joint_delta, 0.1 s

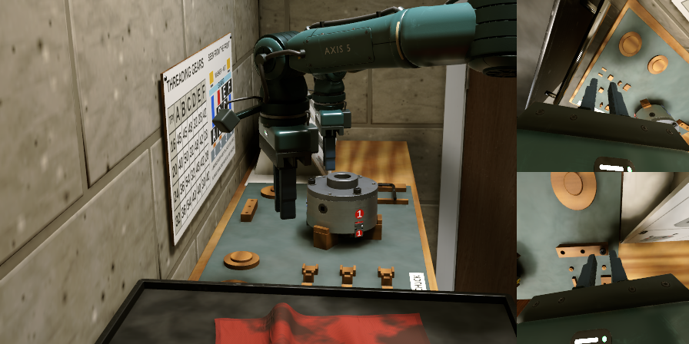R joints 83 48 -91 90 85 -84 31, 502 -263 73, -1 0 -100, 19 -98 0, 24. L joints 112 44 -118 84 107 -80 55, 527 280 168, 0 0 -100, 36 -93 0, 21. Torso joints 429. Base. Camera 406 1196 505, 16 -94 -30, -99 -16 -3

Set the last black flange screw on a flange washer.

R498499500500498502502500 B500500500
